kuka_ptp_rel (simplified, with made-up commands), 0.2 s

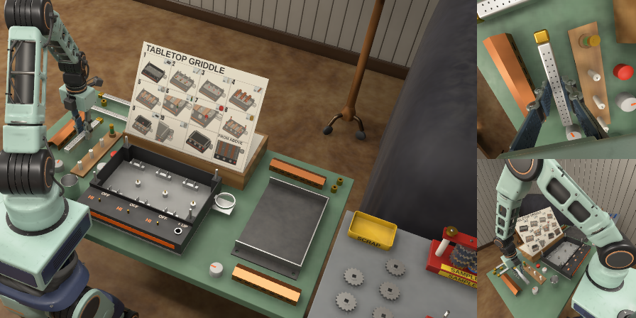R joints -23 39 -3 108 4 33 23, 472 171 43, 0 0 -100, -8 -100 0, 21. Torso joints 407. Base. Camera -604 -692 1241, 69 20 -70, 35 -93 8

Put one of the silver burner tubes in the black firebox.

PTP_REL {A1 -0.43, A2 -4.50, A3 -1.00, A4 0.14, A5 0.24, A6 4.33, A7 1.92}
GRIP(15.5)
